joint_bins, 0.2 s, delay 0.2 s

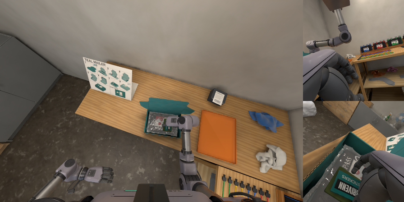R joints -9 -5 108 32 -94 -77, 324 -140 864, -3 1 -100, 17 99 0, 42, tips 15 8 119, 24 86 121, 5 43 74, -11 40 66, -27 37 59. L joints -55 51 106 120 -74 -108, -18 273 909, -34 -56 -76, -17 83 -53, 30, tips 15 -24 124, 23 -70 125, 5 -69 125, -13 -69 122, -33 -71 109. Torso joints 598. Base. Head 0 69. Camera 216 0 1685, 36 0 -93, 0 -100 0

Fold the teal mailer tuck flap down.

129 127 141 128 116 135 111 128 128 128 128 128 128 128 128 128 128 128 128 128 128 128 128 128 128 128 128 128 81 128 128 128 128 128 128 128 128 128 128 128 128 128 128 128 128 128 128 128 128 128
